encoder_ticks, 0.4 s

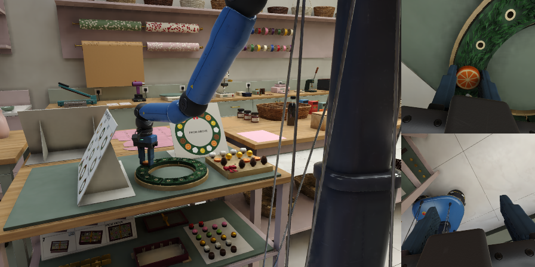R joints 23 29 84 0 -113 -23, 556 -413 210, 0 0 -100, 0 -100 0, 94. L joints 39 29 56 0 -85 -69, 489 547 57, 0 0 -100, -50 -87 0, 35. Torso joints 830. Base. Camera -683 404 466, 97 -8 -24, -9 -100 -1
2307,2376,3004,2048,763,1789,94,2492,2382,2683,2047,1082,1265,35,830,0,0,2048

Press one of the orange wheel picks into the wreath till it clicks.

2307,2376,3004,2048,764,1789,94,2493,2386,2680,2049,1076,1263,25,831,0,0,2048
